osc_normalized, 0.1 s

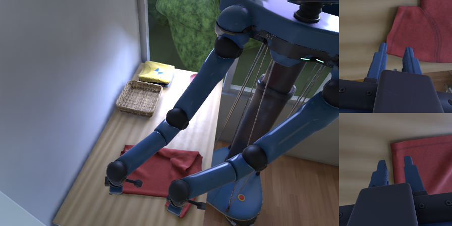R 686 -332 61, -1 -23 -97, -75 -64 16, 29. L 586 -67 62, -10 -2 -99, -98 -18 10, 29. Base. Camera 887 84 1036, -53 -39 -75, -61 79 3

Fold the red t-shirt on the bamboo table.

[0.002, -0.012, -0.003, 0.000, 0.000, 0.000, 0.37, 0.005, -0.012, -0.004, 0.004, 0.008, 0.002, 0.39, 0.000, 0.000, 0.000]
